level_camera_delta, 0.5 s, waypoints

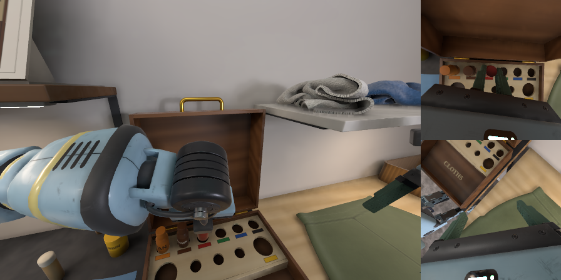R 302 217 159, -43 89 15, 34 1 94, 110. L -19 285 253, -4 87 50, 100 0 9, 21. Base. Head -9 20. Camera 395, 0 34 94, 100 0 0

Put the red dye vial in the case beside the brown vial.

R500500500 L500504500500500500495
